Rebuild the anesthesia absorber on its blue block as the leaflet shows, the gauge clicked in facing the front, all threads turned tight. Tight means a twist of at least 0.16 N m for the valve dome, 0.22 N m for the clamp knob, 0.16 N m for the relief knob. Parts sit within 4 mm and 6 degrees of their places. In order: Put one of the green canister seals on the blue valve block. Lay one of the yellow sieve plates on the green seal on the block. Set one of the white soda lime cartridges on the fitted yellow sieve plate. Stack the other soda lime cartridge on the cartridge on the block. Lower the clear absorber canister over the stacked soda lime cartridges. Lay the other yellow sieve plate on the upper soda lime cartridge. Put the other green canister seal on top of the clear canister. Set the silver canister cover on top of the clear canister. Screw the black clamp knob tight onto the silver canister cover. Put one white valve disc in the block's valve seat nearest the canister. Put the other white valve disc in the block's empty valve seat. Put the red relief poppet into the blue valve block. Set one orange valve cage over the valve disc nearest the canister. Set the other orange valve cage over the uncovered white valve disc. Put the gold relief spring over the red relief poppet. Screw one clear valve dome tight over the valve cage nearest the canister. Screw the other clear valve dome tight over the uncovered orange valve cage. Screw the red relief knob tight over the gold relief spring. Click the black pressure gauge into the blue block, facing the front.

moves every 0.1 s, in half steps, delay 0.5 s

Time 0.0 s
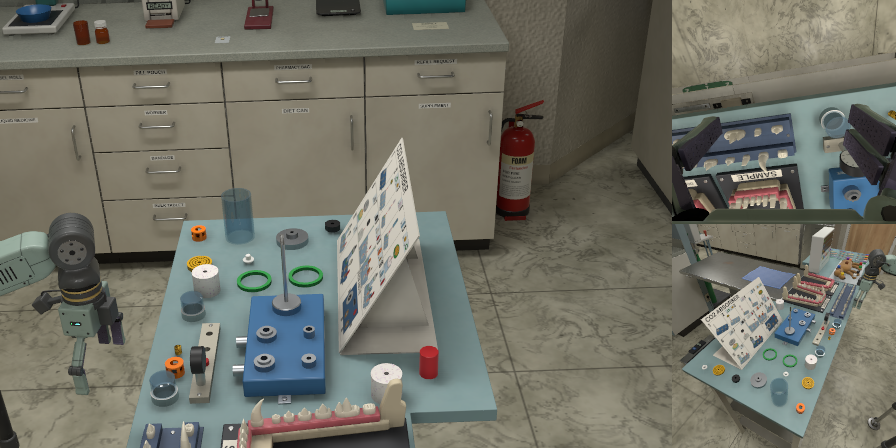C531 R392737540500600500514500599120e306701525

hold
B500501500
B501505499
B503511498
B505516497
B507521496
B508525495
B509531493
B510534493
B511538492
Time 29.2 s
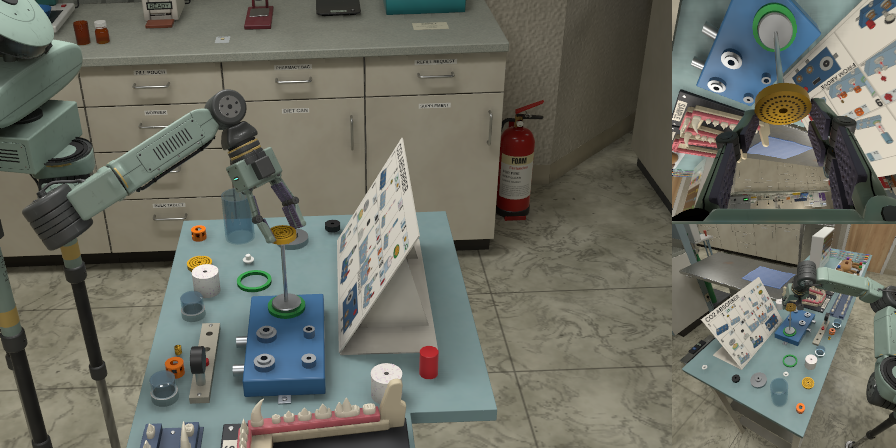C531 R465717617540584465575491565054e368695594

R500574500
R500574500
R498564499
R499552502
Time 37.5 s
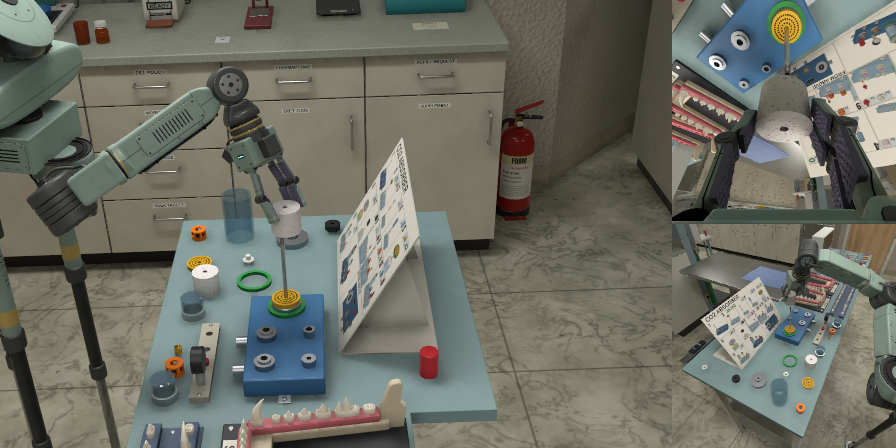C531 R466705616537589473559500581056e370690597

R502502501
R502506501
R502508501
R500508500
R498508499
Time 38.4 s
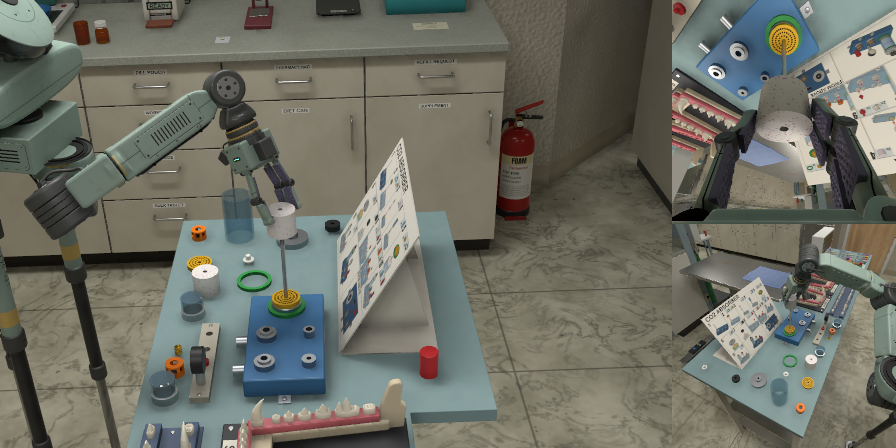C531 R464708618537589473559500581056e369691596

R500504500
hold
hold
hold
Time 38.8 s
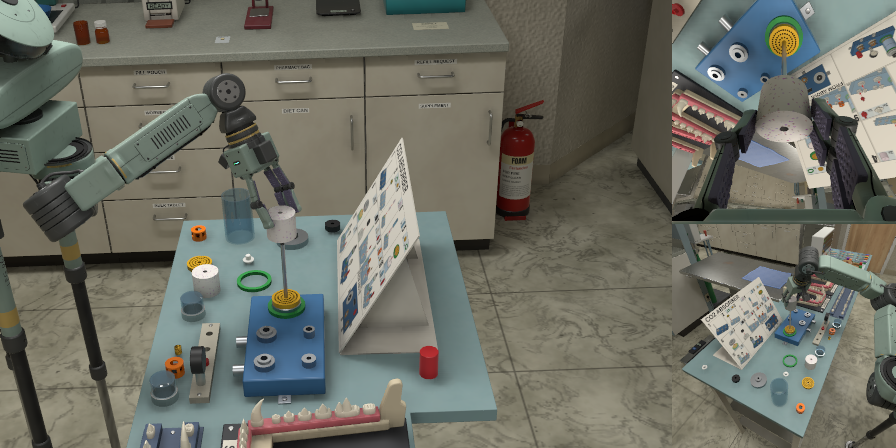C531 R464710618537589473559500581056e369692595

R499520502
R499542502
R500564500
R500576500
R501604498
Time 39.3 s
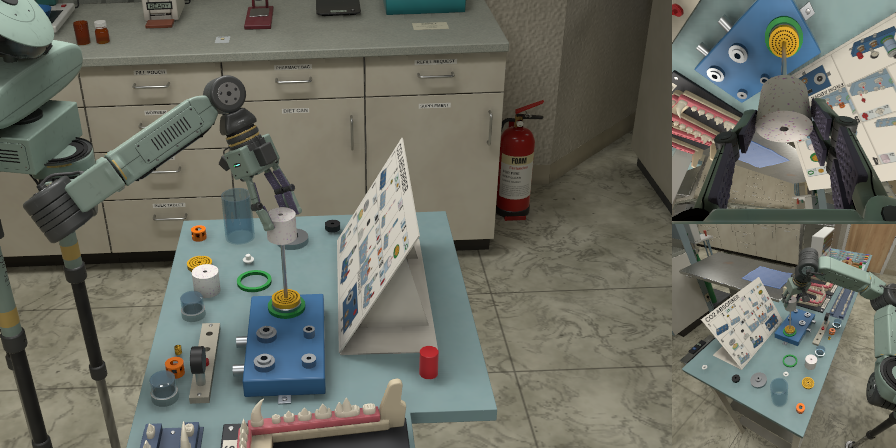C531 R464711618537589473559500581056e369692595

R501594498e495550484
R499576502e500546487
R499566502
R500550500
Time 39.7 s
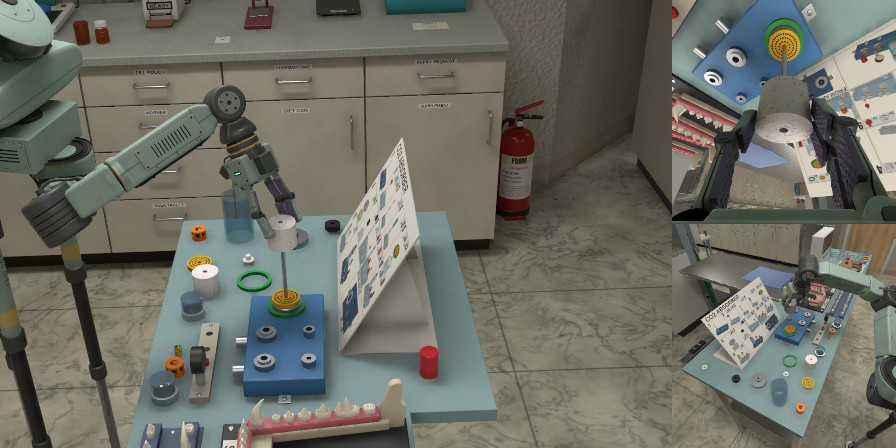C531 R464716618538588472559500581056e368695594

R500536500
R500524500
R500520500
R500512500
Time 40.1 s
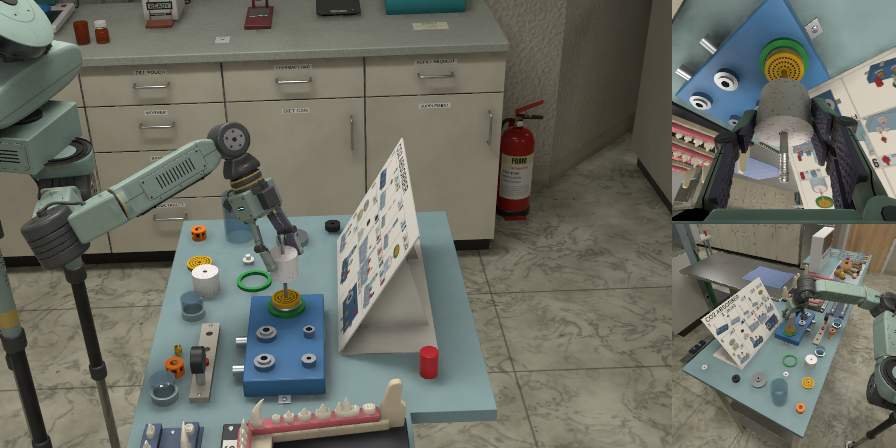C531 R464736618537589473559500581056e366705590

hold
hold
hold
hold
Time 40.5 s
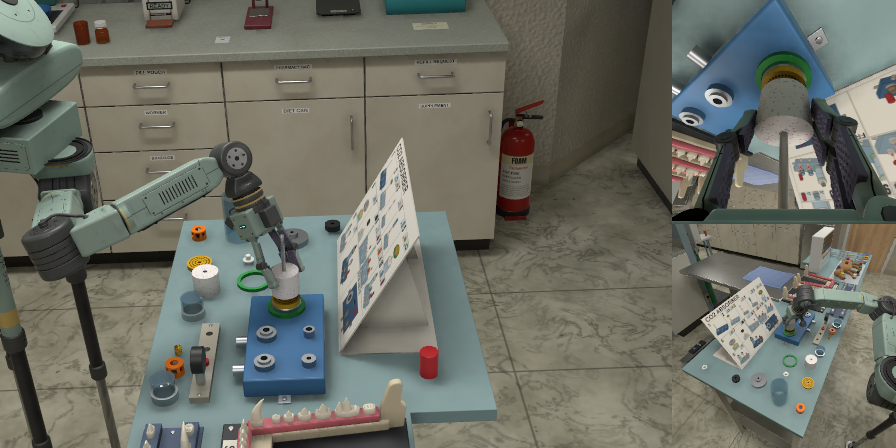C531 R464744618537589473559500581055e366709589

R500502500
R500504500
R500506500
hold
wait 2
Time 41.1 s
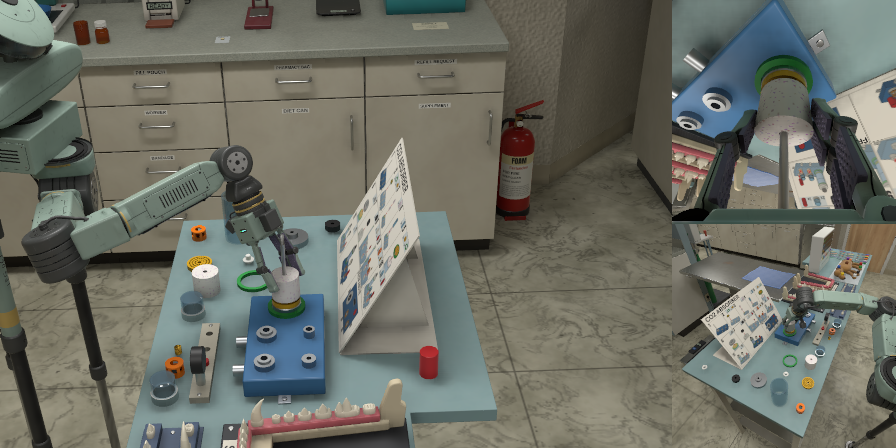C531 R464746618537589473559500581055e366710589

R500500500500500500511
hold
hold
hold
hold
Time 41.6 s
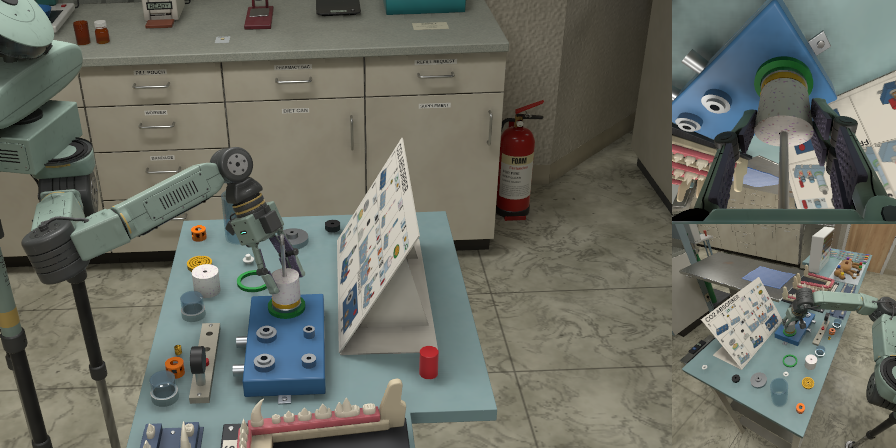C531 R464747618537589473559500581055e366710589

hold
R496490505
R488472509
R481452516
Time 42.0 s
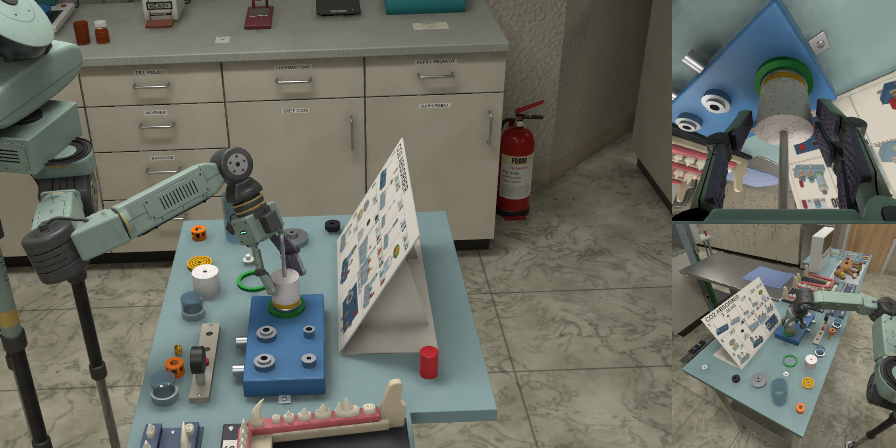C531 R464747618537589473559500581067e366710589

R476440519
R466438525502504501500
R456450532503510502500
R442472544508524503500
R432506554514540505500
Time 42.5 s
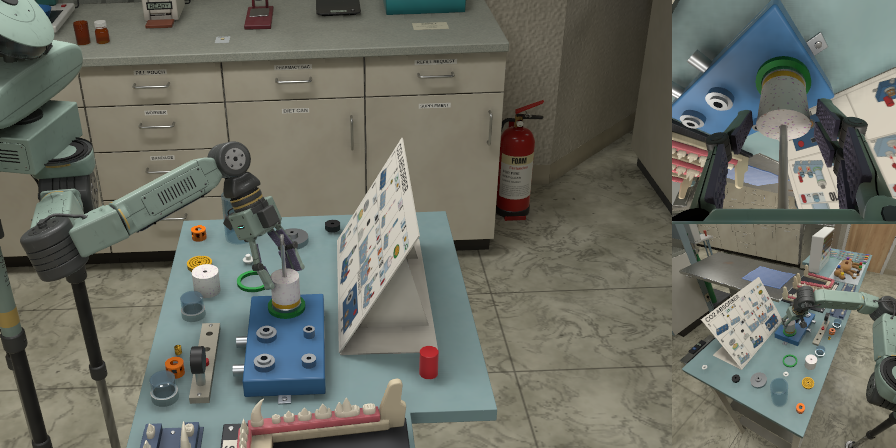C531 R462743619537589473559500581067e365709589

R420532562518554509508
R410548570518562509500
R408552568516566509500
R413554565514568511500
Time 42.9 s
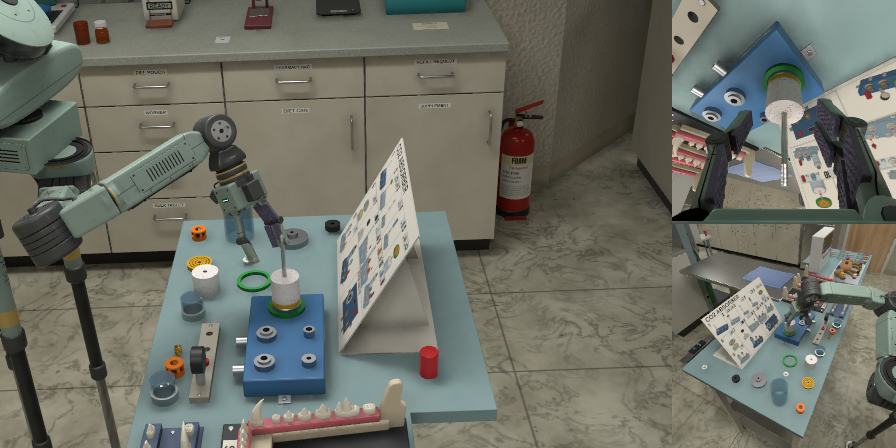C531 R455732625535590473563499578067e363702590

R427552557510558510500
R434552550506544509500
R450548540505528506500
R469540524504518505500
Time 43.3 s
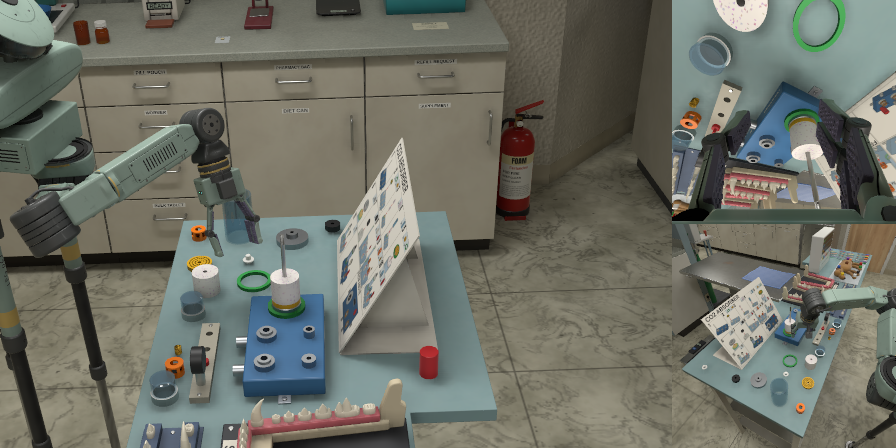C531 R437738638520594473588495548074e363698592

R486528512503510502500
R498512503502504501500
hold
R500500500
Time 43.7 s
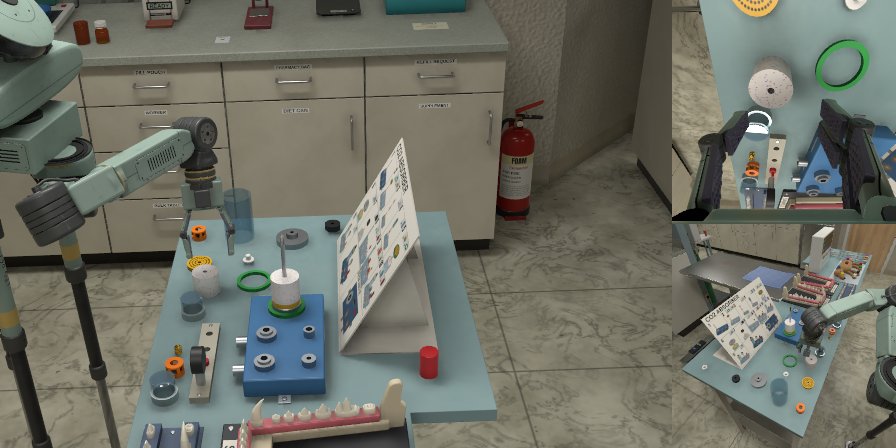C531 R423749649505596473599499513075e365694594

R500500500500500500500
R500508497
R499520494
R499530492
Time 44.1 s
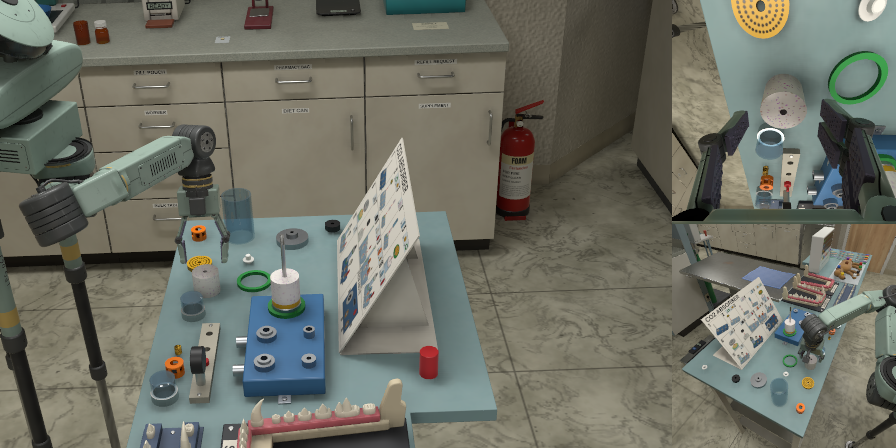C531 R420753652502597474600500506075e366694594

R499530492
R500528493
R500524493
R501518496
hold
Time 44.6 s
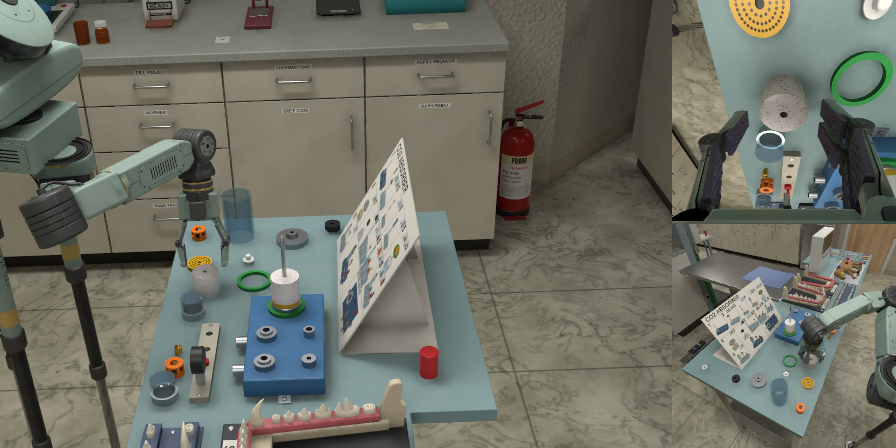C531 R420756651502597474600500506075e366695593

hold
hold
R500500500500500500477
hold
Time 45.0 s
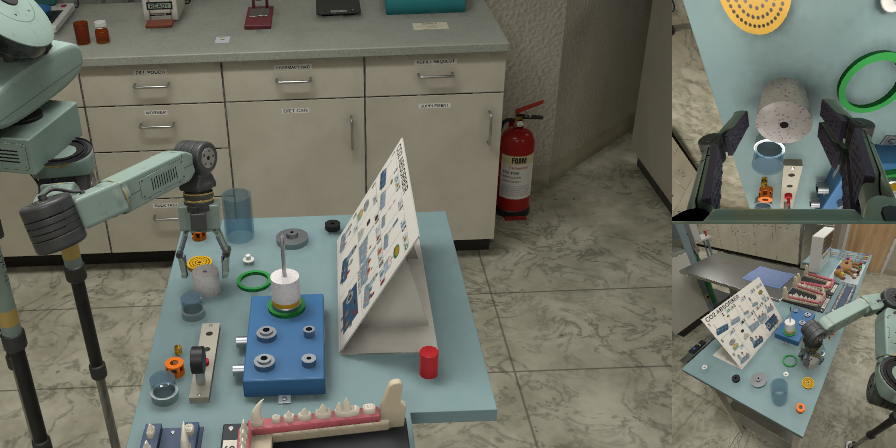C531 R420762649501597474600500506075e366698592

hold
hold
hold
hold
hold
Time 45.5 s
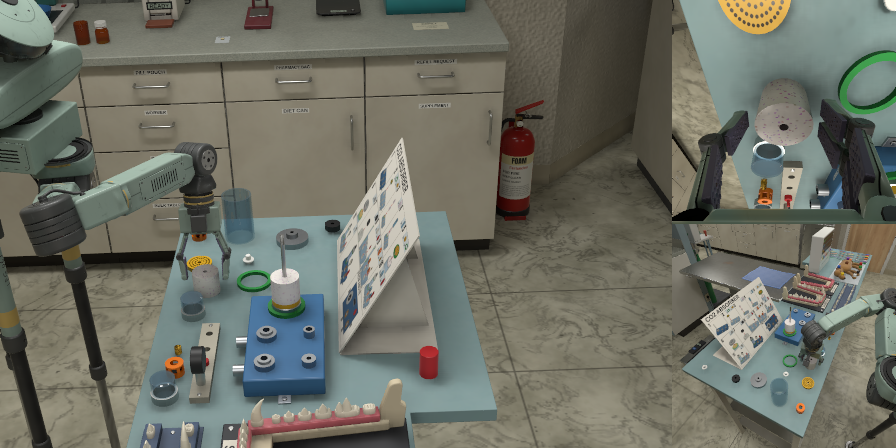C531 R420762649502597474600500506074e366698592

hold
hold
hold
R502478497
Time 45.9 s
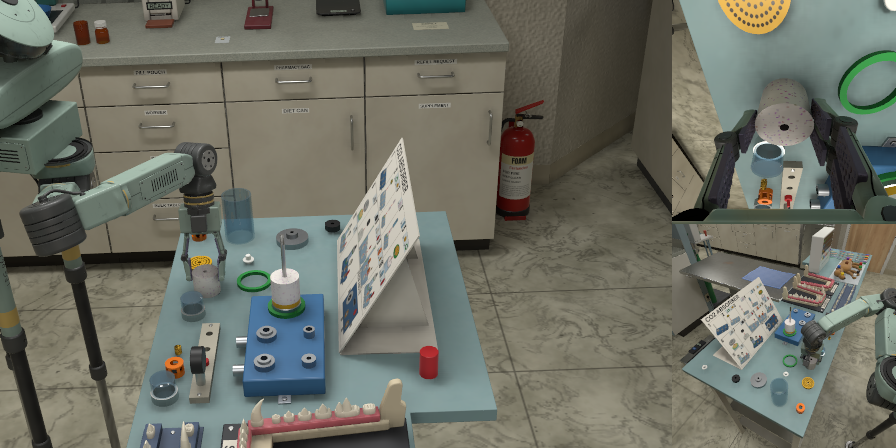C531 R420762649502597474600500506056e366698592

R509454494500496500500
R527426481500494500500
R544408468500490500500
R560396457500482500500
R565392454498476499500
R568396454497476500500
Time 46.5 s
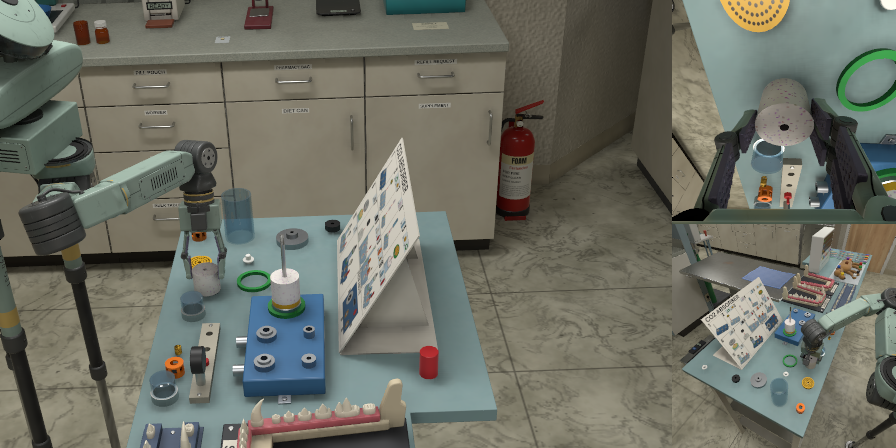C531 R420760649502597474600500507055e365698592

R569398452497478500500
R571398449498478499500
R574402448498478499500
R577408445498480499500
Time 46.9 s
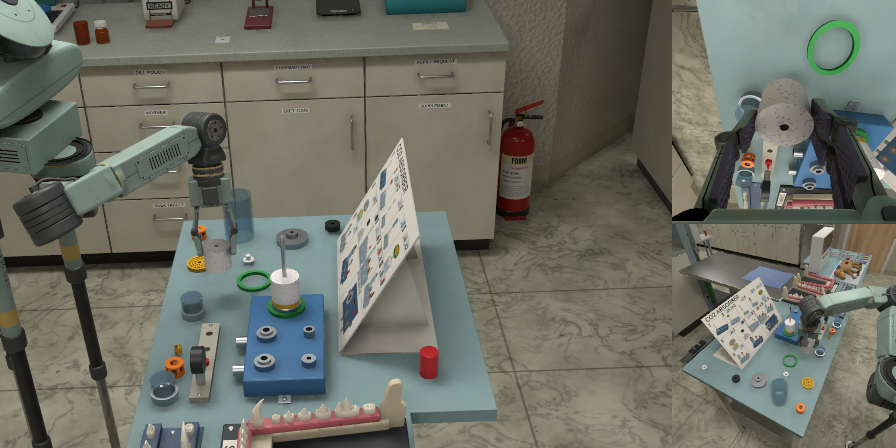C531 R430740642504597475599500517055e364693594

R579420445498484499500
R578442444498484499500
R567472451497486498500
R544504468497490498500
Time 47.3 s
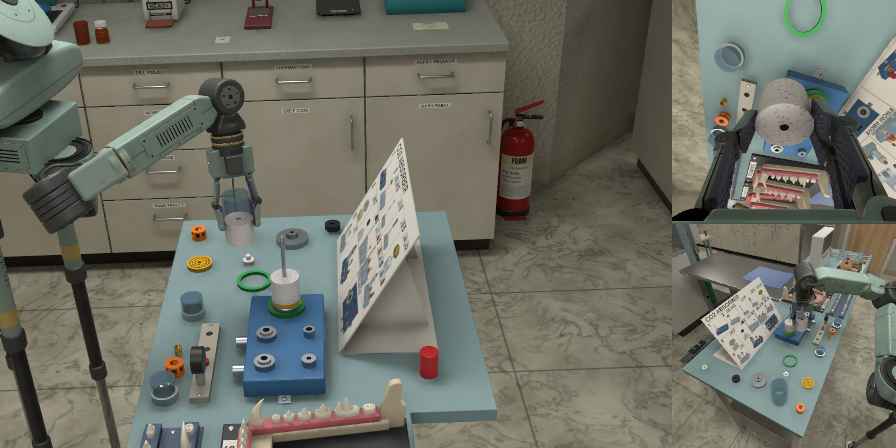C531 R444718632508597476595500533055e369689597

R521522486498494499500
R508520496498496499500
hold
R500502500
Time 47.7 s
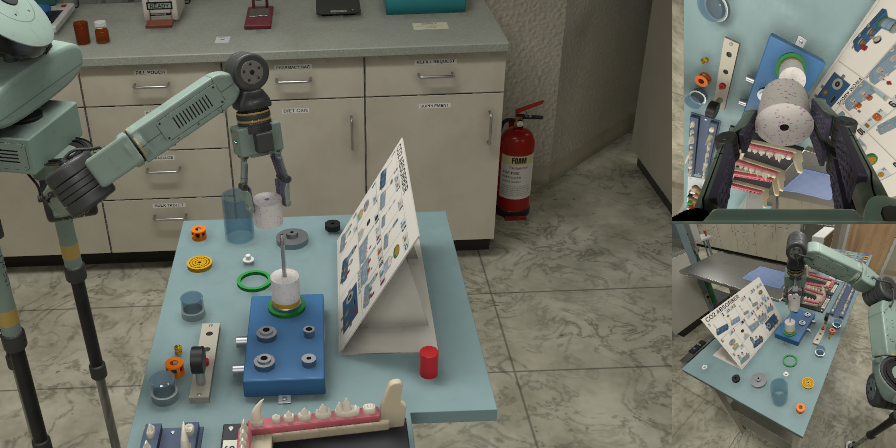C531 R460704621510597478590501544055e378684603

hold
hold
hold
R500502500
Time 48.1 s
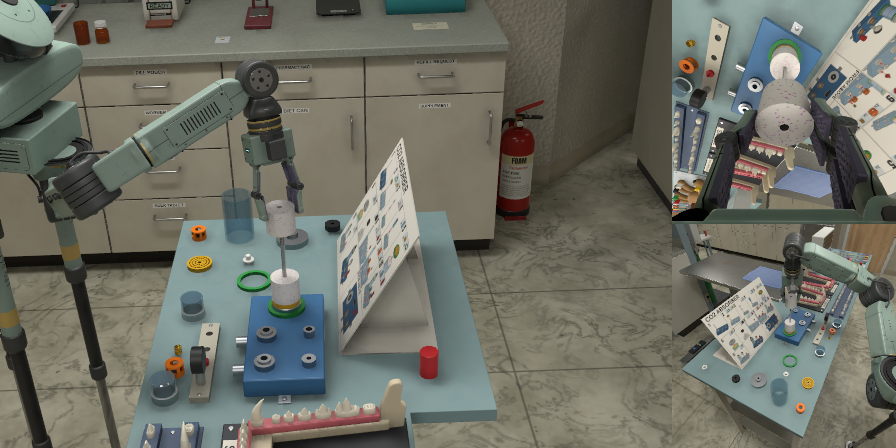C531 R465707618512597477588500548055e381686603

R499506502
R499508502
R500508500
R500508500
R500508500
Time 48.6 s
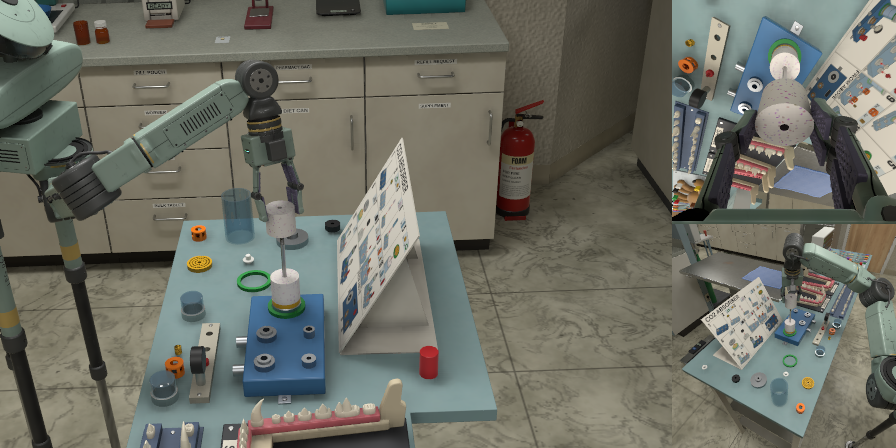C531 R465707618512597477588500548055e380686603

R500508500
R500508500
R500506500
hold
